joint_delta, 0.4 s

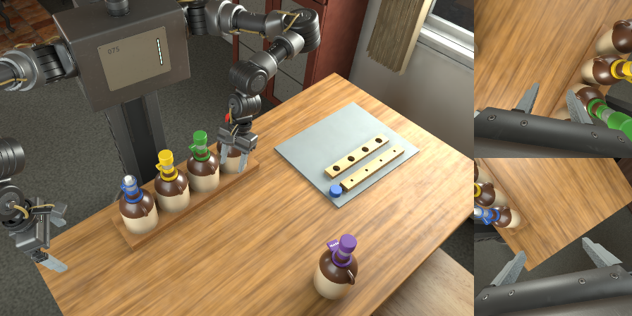R joints 127 39 -133 73 -69 42 -131, 601 -394 389, 6 25 -97, 97 -26 0, 110. L joints 104 29 -103 113 -64 3 -69, 510 120 261, 13 -27 -96, -90 -43 0, 53. Torso joints 760. Base. Camera 1208 -290 1234, -55 34 -76, 52 85 0

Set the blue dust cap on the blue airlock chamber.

R501499499499499501499500 L453637457430550484363500 B500500500
